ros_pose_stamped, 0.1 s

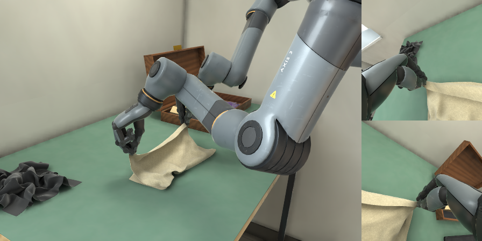R 528 -104 870, 0 0 -100, 94 -35 0, 0, tips 16 39 124, 24 51 125, 6 49 125, -14 43 56. L 536 162 866, -7 -6 -100, -82 -56 9, 0, tips 16 -43 123, 24 -50 125, 6 -46 124, -14 -43 56. Base. Camera 42 745 1224, 48 -81 -34, -85 -52 4
right_pose: {position: {x: 0.5283, y: -0.1044, z: 0.8703}, orientation: {x: 0.822, y: 0.570, z: 0.000, w: 0.002}}
right_gripper: {position: 0.0000}
right_thumb: {thumb_x: 0.0157, thumb_y: 0.0391, thumb_z: 0.1241}
right_index: {index_x: 0.0238, index_y: 0.0508, index_z: 0.1250}
right_middle: {middle_x: 0.0056, middle_y: 0.0491, middle_z: 0.1255}
right_ring: {ring_x: -0.0135, ring_y: 0.0426, ring_z: 0.0563}
left_pose: {position: {x: 0.5355, y: 0.1621, z: 0.8659}, orientation: {x: 0.883, y: -0.467, z: -0.017, w: 0.040}}
left_gripper: {position: 0.0000}
left_thumb: {thumb_x: 0.0163, thumb_y: -0.0430, thumb_z: 0.1232}
left_index: {index_x: 0.0237, index_y: -0.0502, index_z: 0.1248}
left_middle: {middle_x: 0.0056, middle_y: -0.0462, middle_z: 0.1241}
left_ring: {ring_x: -0.0135, ring_y: -0.0425, ring_z: 0.0561}
base: {forward: 0.0000, left: 0.0000, turn_left: 0.000}

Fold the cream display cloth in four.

right_pose: {position: {x: 0.5162, y: -0.1049, z: 0.8872}, orientation: {x: 0.819, y: 0.574, z: -0.004, w: 0.004}}
right_thumb: {thumb_x: 0.0212, thumb_y: 0.0700, thumb_z: 0.1095}
right_index: {index_x: 0.0219, index_y: 0.0344, index_z: 0.1175}
right_middle: {middle_x: 0.0056, middle_y: 0.0336, middle_z: 0.1156}
right_ring: {ring_x: -0.0134, ring_y: 0.0424, ring_z: 0.0567}
left_pose: {position: {x: 0.5247, y: 0.1637, z: 0.8827}, orientation: {x: 0.869, y: -0.494, z: -0.017, w: 0.031}}
left_thumb: {thumb_x: 0.0211, thumb_y: -0.0705, thumb_z: 0.1092}
left_index: {index_x: 0.0227, index_y: -0.0328, index_z: 0.1167}
left_middle: {middle_x: 0.0056, middle_y: -0.0334, middle_z: 0.1161}
left_ring: {ring_x: -0.0134, ring_y: -0.0426, ring_z: 0.0560}
